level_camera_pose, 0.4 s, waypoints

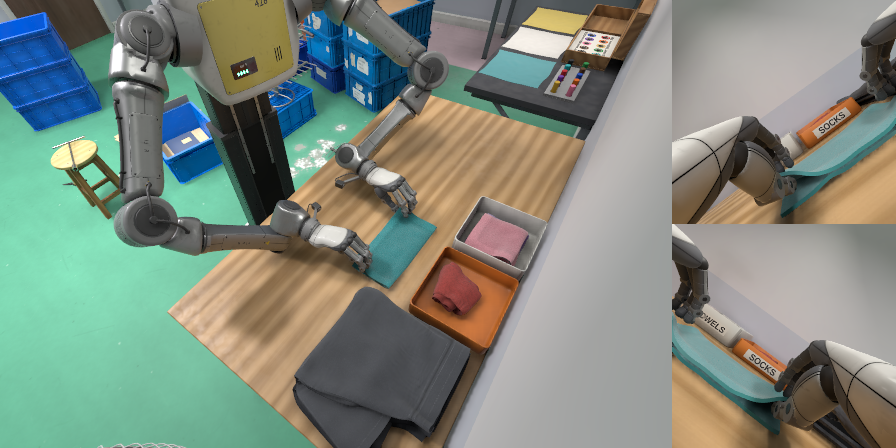R 17 768 489, 57 75 -34, 64 -66 -38, 13, tips 16 36 134, 25 65 135, 7 65 136, -11 65 132. L 142 767 653, 49 74 -46, -54 67 51, 12, tips 16 -37 134, 25 -65 135, 6 -64 135, -11 -65 131. Base. Camera 1601, -5 78 63, 100 7 0
R504692372557575466564434462013t500500500i500500500m500500500r500500500 L536692413549574454446567551012t500500500i500500500m500500500r500500500 B500500500

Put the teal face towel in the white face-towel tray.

R504692373549582471571443458016t500499500i500501500 L535691414541582460440557556016t500502500m500498500
